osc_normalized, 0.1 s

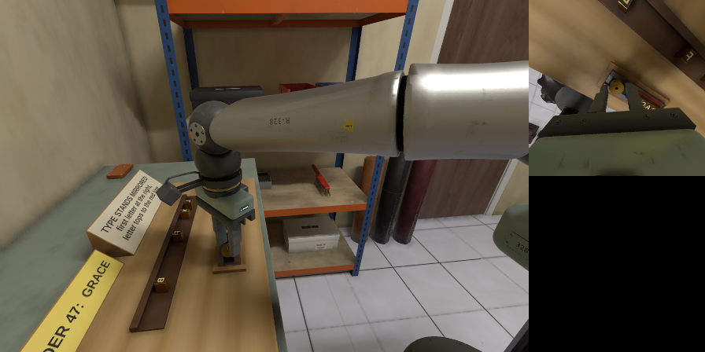R 692 -86 60, 0 0 -100, 63 -78 0, 32. Camera 653 271 376, -8 -89 -44, -99 10 -2

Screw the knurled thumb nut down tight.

[0.000, -0.003, -0.011, -0.001, 0.000, 0.359, 0.41]
